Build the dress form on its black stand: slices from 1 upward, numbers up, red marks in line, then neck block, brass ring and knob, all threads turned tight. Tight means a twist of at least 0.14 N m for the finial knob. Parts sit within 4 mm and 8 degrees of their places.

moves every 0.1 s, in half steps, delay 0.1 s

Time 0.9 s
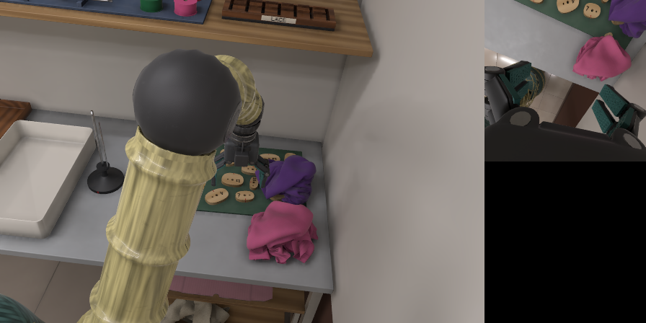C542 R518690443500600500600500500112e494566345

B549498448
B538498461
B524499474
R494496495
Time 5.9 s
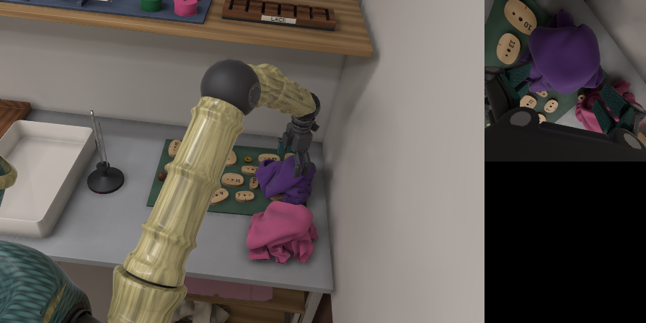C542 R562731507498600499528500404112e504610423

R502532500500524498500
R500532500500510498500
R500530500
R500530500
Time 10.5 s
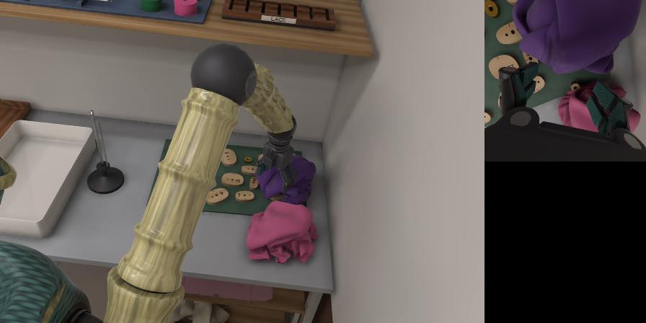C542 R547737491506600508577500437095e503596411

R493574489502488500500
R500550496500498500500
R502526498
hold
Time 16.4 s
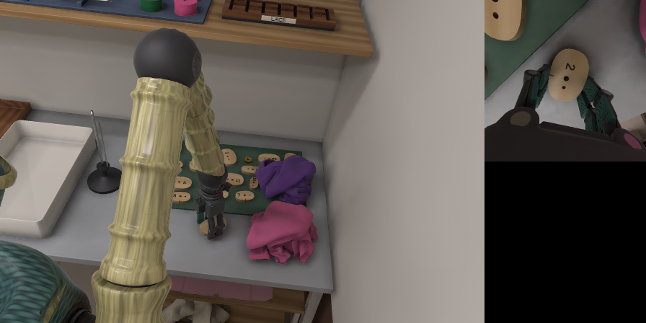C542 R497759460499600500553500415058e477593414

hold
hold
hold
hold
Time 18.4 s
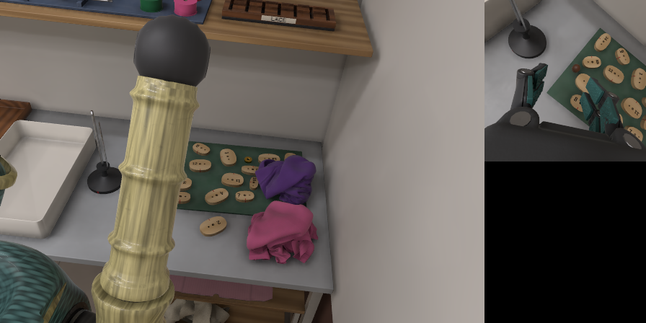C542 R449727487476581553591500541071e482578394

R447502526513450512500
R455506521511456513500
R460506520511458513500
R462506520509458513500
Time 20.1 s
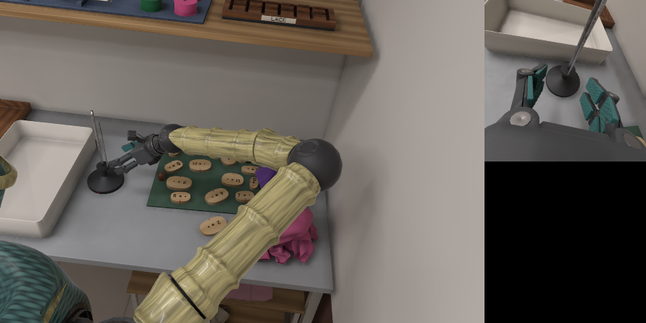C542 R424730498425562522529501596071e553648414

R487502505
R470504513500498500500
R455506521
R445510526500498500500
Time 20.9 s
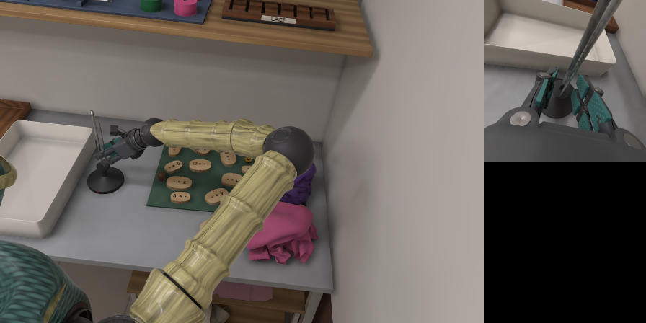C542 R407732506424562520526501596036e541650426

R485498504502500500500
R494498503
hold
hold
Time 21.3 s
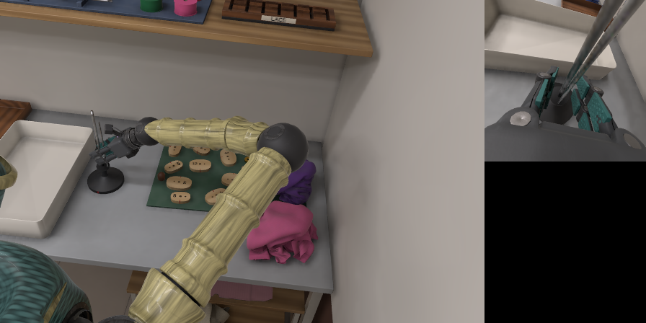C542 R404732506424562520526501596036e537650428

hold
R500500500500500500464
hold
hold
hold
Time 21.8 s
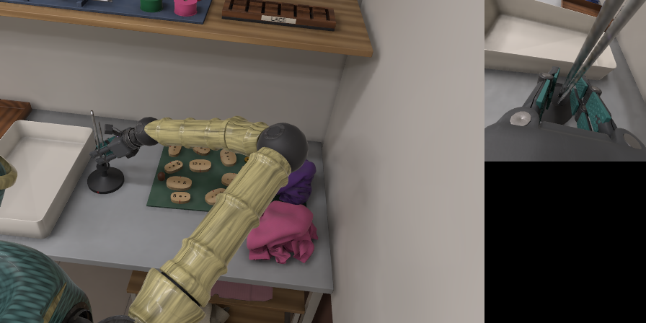C542 R404732506424562520526501596022e537650428

R500500502500500500500
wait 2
R500496502
R500492502
R500486498
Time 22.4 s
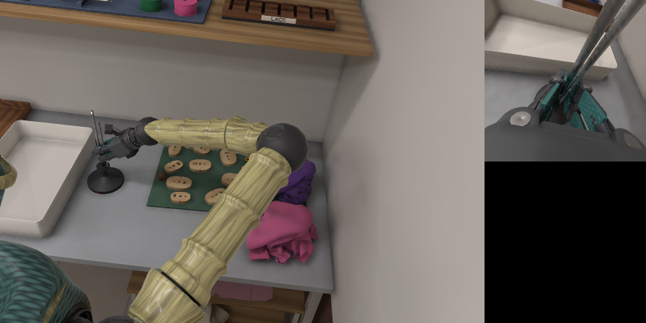C542 R404732506424562520526501597007e537650428

R499480492
R499480478
R499482460
R498486445
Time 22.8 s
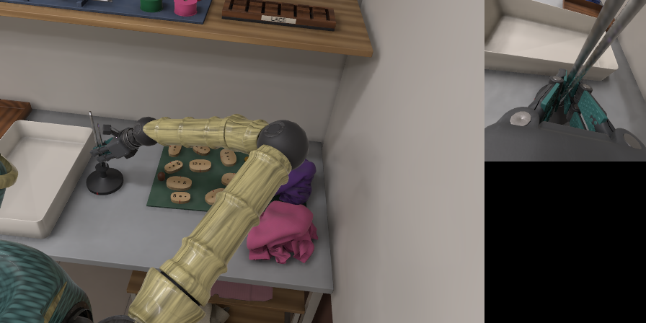C542 R404731503425563520526501597007e537647428

R499482436
R496492433
R498490433
R496490433
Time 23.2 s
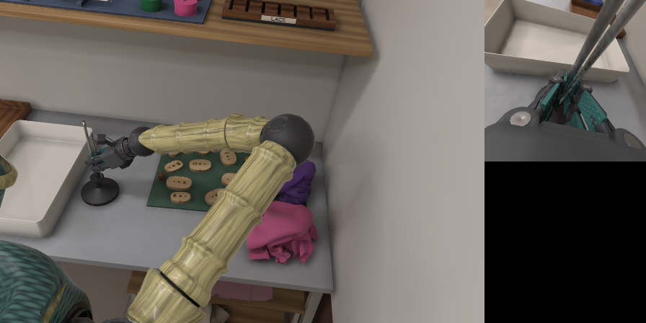C542 R403730490425563520526501596007e538640423

R498488433
R497492439
R498492449
R500496466
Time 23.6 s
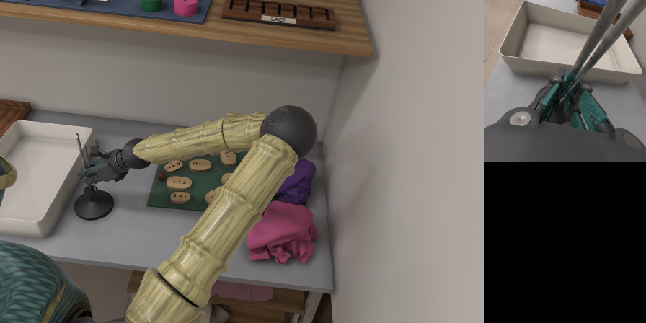C542 R402730477425562521527500596007e537631419

R499502476
R499508488
R501512494
R501512492
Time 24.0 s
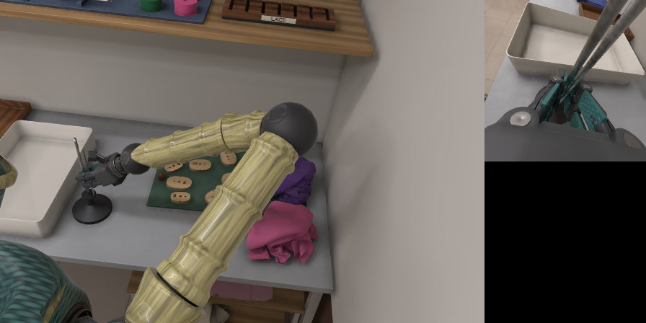C542 R402730473424562521527500596007e537629418

R501514492
hold
hold
R497520494496498498540
R497520494496498498540
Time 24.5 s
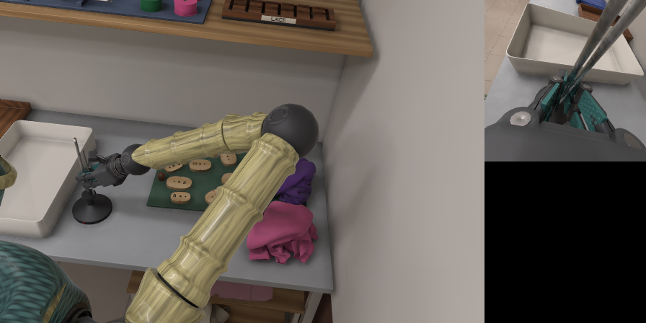C542 R402730473424561521527500596007e538630418

R496516496498498498540
R500504498498500498540
hold
R500500500500500500500
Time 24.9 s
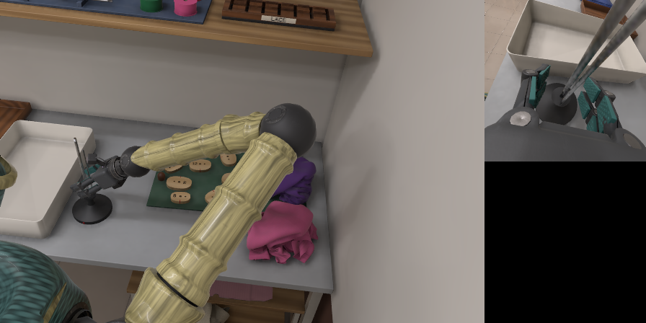C542 R402732472425563520526501596068e536630419

hold
hold
R502498498
R508498497498500498500
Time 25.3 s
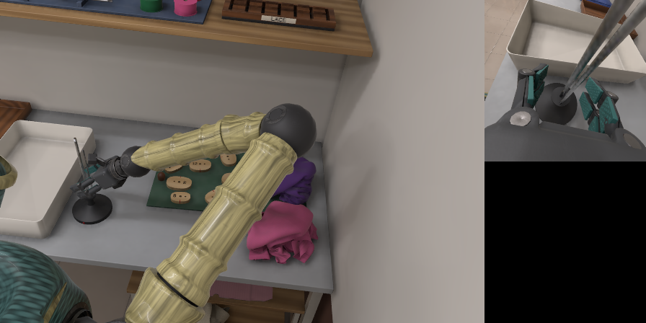C542 R402732472424562520526501597069e537630419

R525494495497500492500
R545488491496500483500
R569482494495500477500
R592482503493500471500
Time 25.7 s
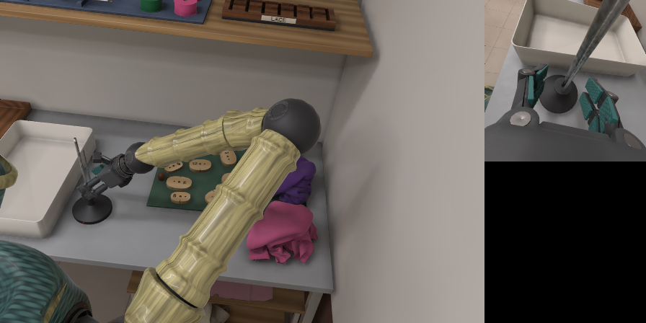C542 R409731471430569518526501597069e537624415

R606484520491504469500
R609488537490510469500
R607494552490518467500
R603498566488528466500
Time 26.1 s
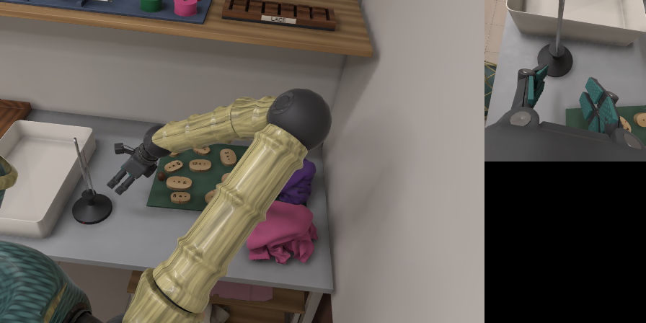C542 R432728476447583516532501595069e537611403

R598502574486534468500
R596506579486536468500e418456515
R597510586484538468500
R595512587481538470500
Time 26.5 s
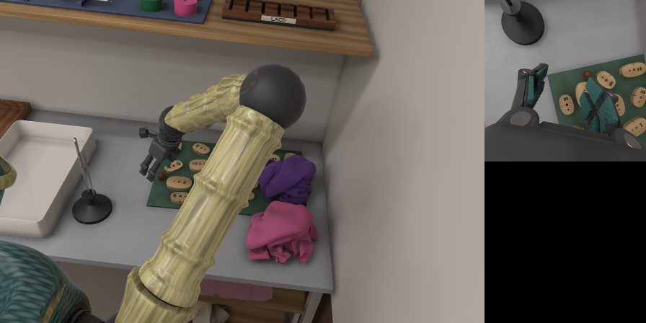C542 R454728492472595516554502584069e524600403

R592514591481538472500
R588518593481538476500
R588520595480538480500
R588522595484538484500
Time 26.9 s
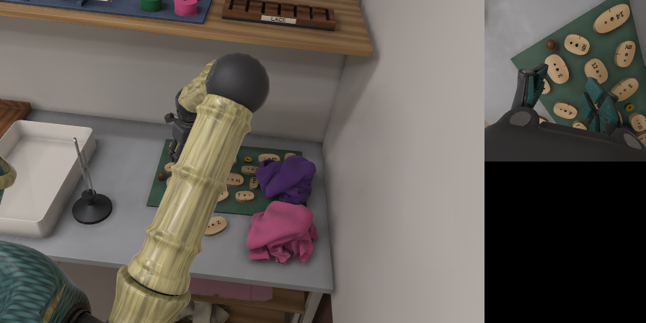C542 R475732511493600506576502565069e509601414

R586524594489538489500
R586526594495538493500
R584532594500536496500e506582555
R580540592502534498500e510590553
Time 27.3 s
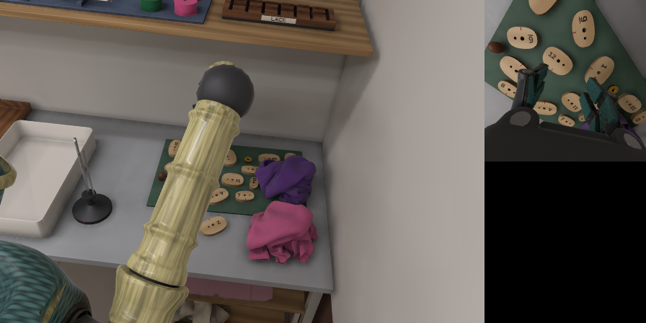C542 R494736532499600498591501541069e503616428

R568544576502526498500
R549546560502516498500
R530538538502508498500
R512528517
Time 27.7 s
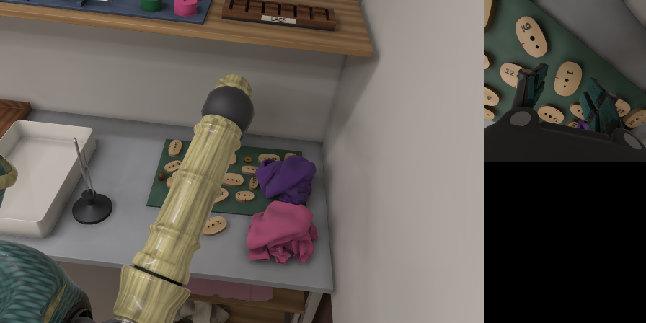C542 R507746547499600498597501525069e505634438

R503514506
hold
hold
hold
R498504500
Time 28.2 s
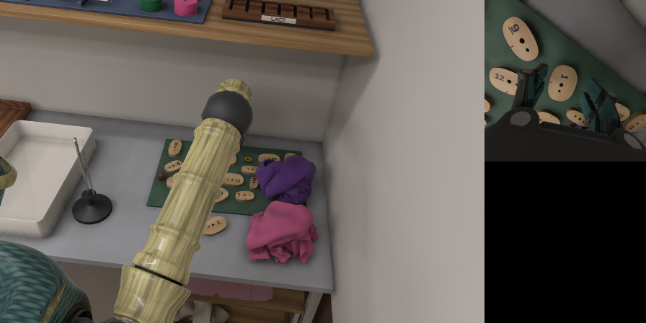C542 R508749548500600499597501525069e505638440

R498508500
R498518500
R498528500
R500534498
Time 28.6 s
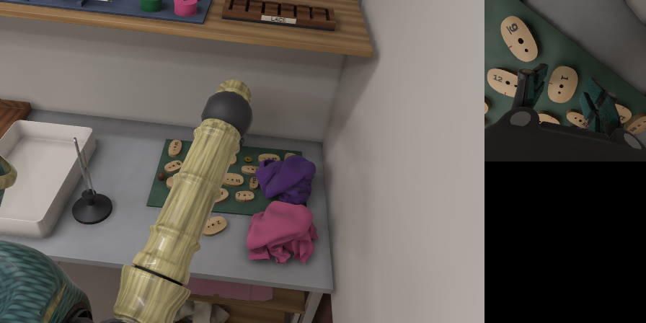C542 R508751548500600499597500525069e505639441

R500534498
R500524500
R498510500
R498502500
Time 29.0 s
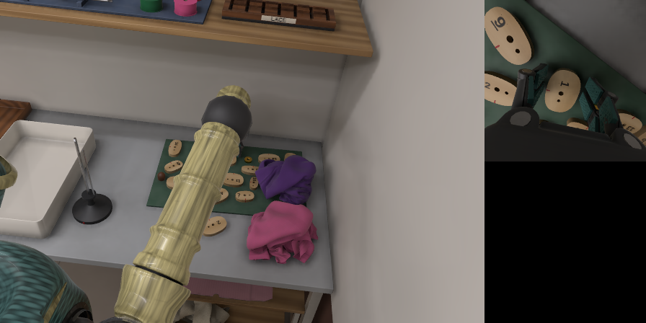C542 R508758548500600499597501525069e505643442

hold
hold
R500500500500500500480
hold
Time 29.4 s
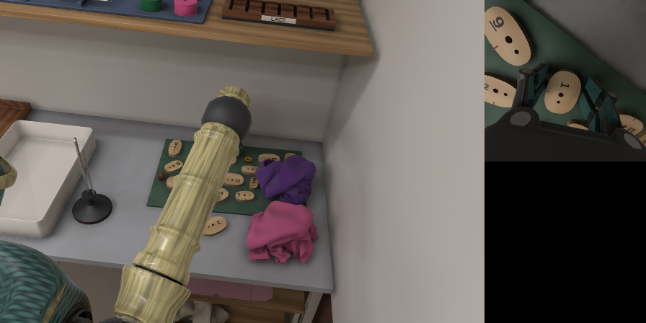C542 R508758548500600499597500525069e505643442

hold
hold
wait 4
R498494500
R498488498
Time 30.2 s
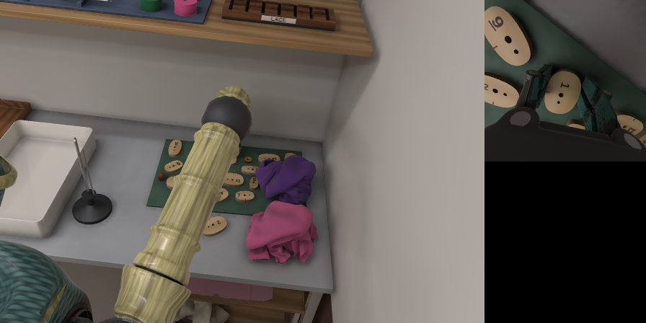C542 R508758548500600499597500525057e505644442

R495472491
R486452478
R474434461500496500500
R459424439500492500500
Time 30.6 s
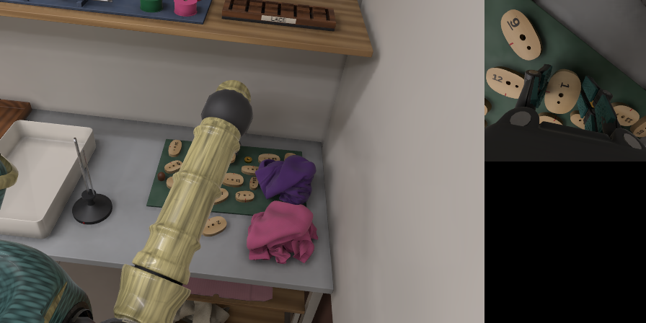C542 R506751545500600500597500525057e505638440

R447424421500486500500
R439430415498476500500e501404438
R436434412498470500500e503414438
R432438410498468502500
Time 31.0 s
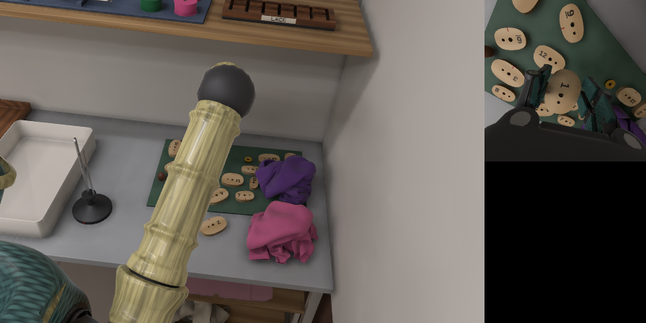C542 R494735528500600501592499538057e504616428

R430438409496466502500
R428440411496466500500
R426442411498466500500
R424442411498466502500
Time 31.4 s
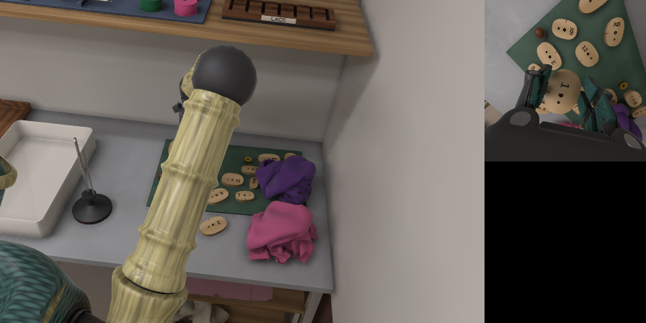C542 R478722508501600500580499560057e502598413

R421440414498466502500
R421440418498466502500e501456442
R418440422498466500500e500462446
R416436424498466500500
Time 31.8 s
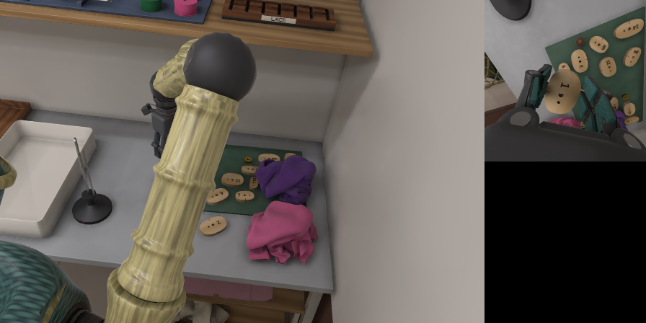C542 R461709489500600501562499579057e501586399

R413434430498466500500
R409432437498466502500
R407430447498468502500
R408426459498472502500
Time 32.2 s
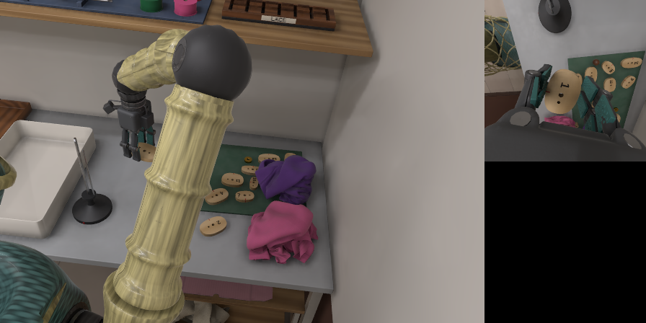C542 R442694475500600501540499592057e498578388

R418432475498480500500
R430442492498488500500
R449460502498494502500
R471476503
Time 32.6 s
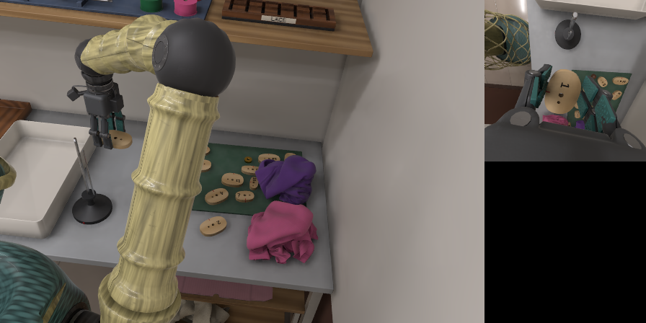C542 R425681470501600500527500596057e492574383

R488488503
hold
hold
hold
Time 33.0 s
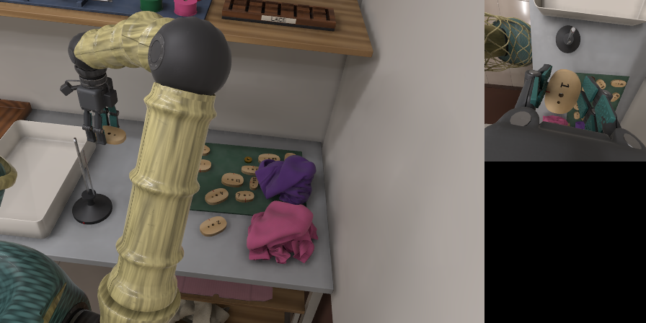C542 R423678471500600499527501596057e490574383

R500498500
R500498500
hold
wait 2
R492500497
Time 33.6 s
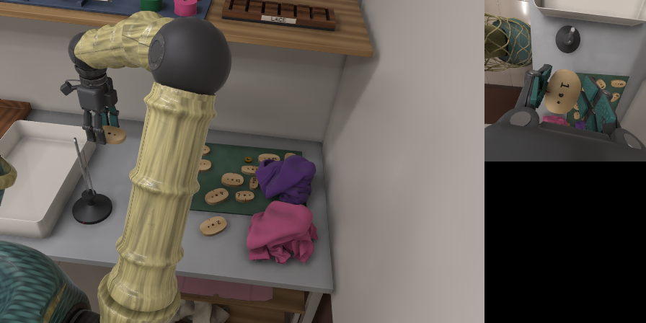C542 R423678471500600499527501596057e490574384

R482500496502500502500
R458502493503500506500
R433504488503500512500
R410506482504500517500
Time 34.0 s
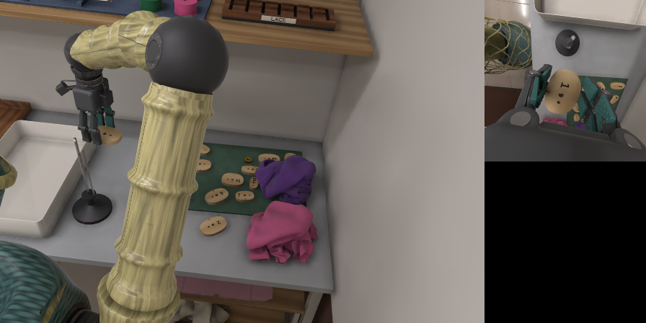C542 R418679470498600500527500596057e489573384

R398508480504500519500
R404506481504500517500e480506518
R421504485504500515500e486506515
R451502490503500510500e491502507
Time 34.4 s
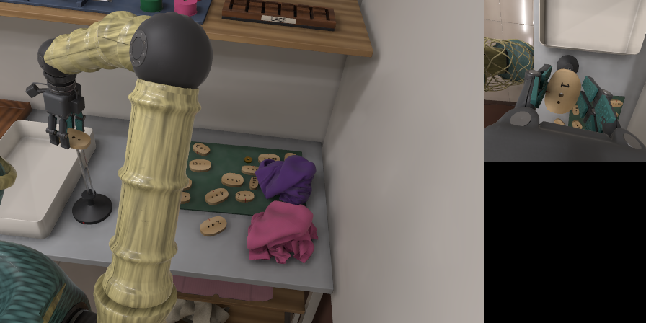C542 R397680466487599503527500596057e483574387

R475500493501500506500e498502504
R490498497e502502502
R498500500500500502500e502500500
hold
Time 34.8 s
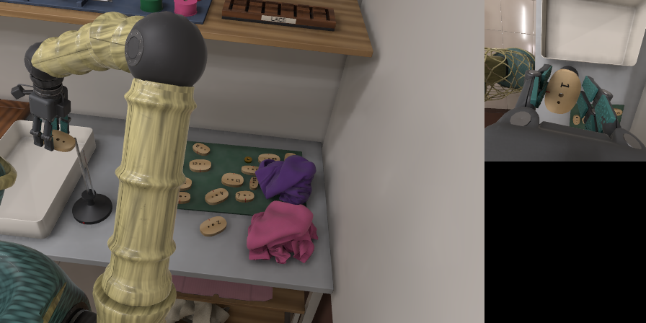C542 R390681465482598505527500596057e481574388

hold
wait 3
R502500504500498498500
R505500511499496494500
R512500521497494488500
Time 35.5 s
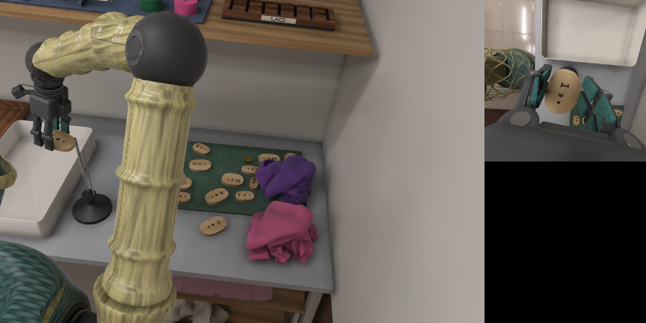C542 R390681465482598505526500596057e481574388

R518502532496492481500
R520504537494490479500
R520504535496492479500
R514508522498494486500
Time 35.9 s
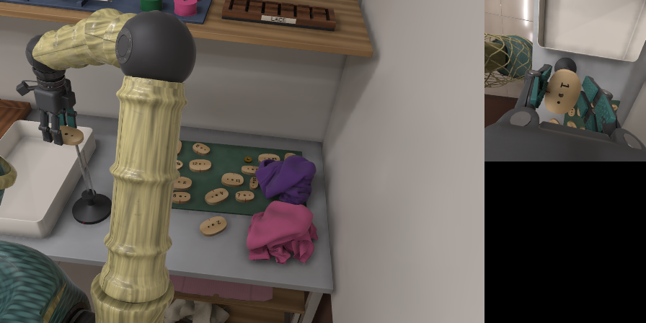C542 R394681471493600500521501598057e476576393

R507512509499496492500
R504514504
R500514502
R498512500
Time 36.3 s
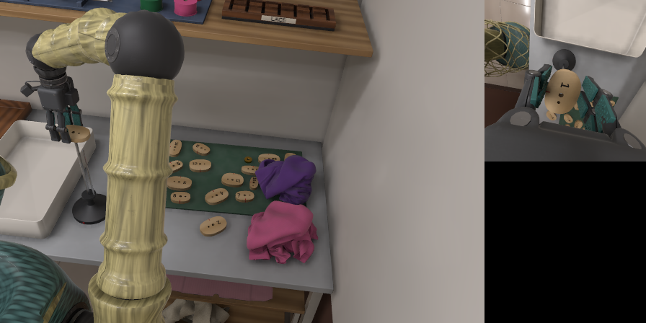C542 R396683475500600499518501598057e472578395

R500512498
R500510498
R500508500
hold
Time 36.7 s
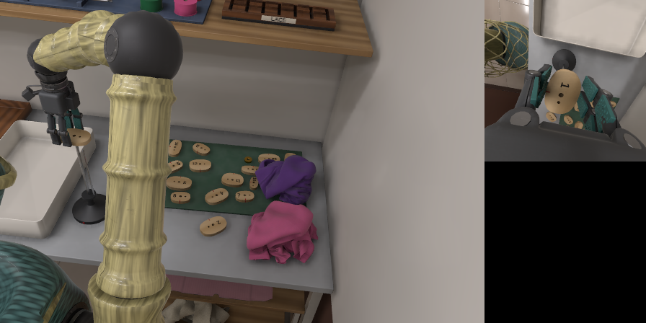C542 R396686475501600499518501598057e472578396

hold
hold
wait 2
R500504500500500500507
R500512500
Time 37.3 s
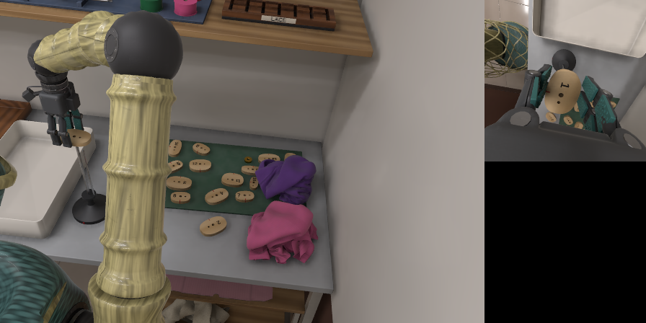C542 R396687475500600499518501598057e472578396

R498526500
R498538500
R500542498502500504500
R500540498503500510500
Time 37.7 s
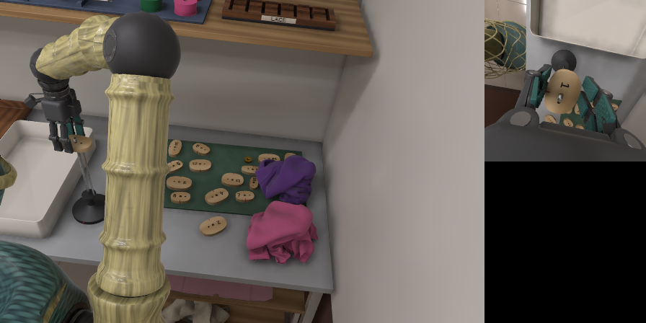C542 R396693475500600499518501598057e470579398

R502532498505500527500
R504528498505500541500
R508524499506500549500
R508520499508500549500
